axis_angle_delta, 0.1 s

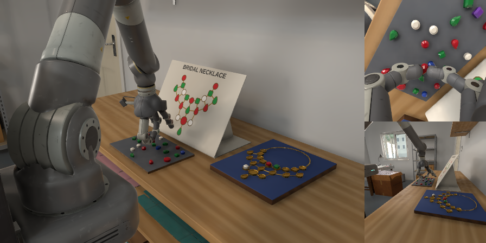R 493 360 852, 7 4 -100, 86 51 8, 6, tips 0 -17 158, 30 115 165, 0 13 160, -30 115 165. Camera -102 -517 1324, 60 71 -36, 76 -65 -3

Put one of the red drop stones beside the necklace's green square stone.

position: 2.0 -6.1 0.2; rotation: 0.00 0.03 1.00 16.2; gripper: 0.2; thumb: 0.0 0.1 -0.1; index: 0.0 0.0 0.0; middle: 0.0 -0.2 -0.1; ring: 0.0 0.0 0.0
